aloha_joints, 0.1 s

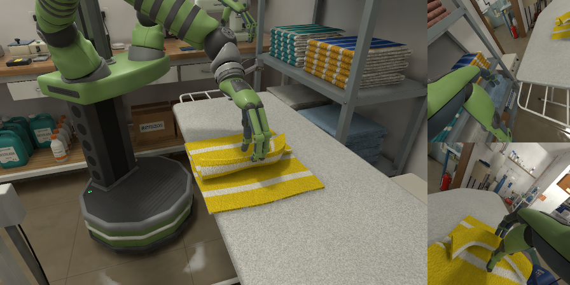R joints 13 52 18 82 -108 56 110, 821 -367 930, 19 -19 -96, 68 -69 27, 62, tips 15 3 146, 23 79 144, 6 80 144. L joints -74 13 -67 133 -58 12 58, 515 197 1054, 0 0 -100, -100 0 0, 118, tips 15 27 141, 23 -110 144, 6 -110 144. Torso joints 494. Camera 996 -828 1236, -43 75 -51, 87 48 -3
[-1.284, 0.235, -1.166, 2.324, -1.010, 0.215, 1.020, 1.00, 0.015, 0.027, 0.141, 0.023, -0.110, 0.144, 0.006, -0.110, 0.144, 0.233, 0.904, 0.308, 1.426, -1.879, 0.970, 1.923, 0.52, 0.015, 0.003, 0.146, 0.023, 0.079, 0.144, 0.006, 0.080, 0.144, 0.494]

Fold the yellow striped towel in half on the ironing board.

[-1.284, 0.235, -1.166, 2.324, -1.010, 0.215, 1.020, 1.00, 0.015, 0.027, 0.141, 0.023, -0.110, 0.144, 0.006, -0.110, 0.144, 0.209, 0.893, 0.277, 1.454, -1.976, 1.003, 2.009, 0.61, 0.015, -0.004, 0.145, 0.023, 0.086, 0.144, 0.006, 0.086, 0.144, 0.494]
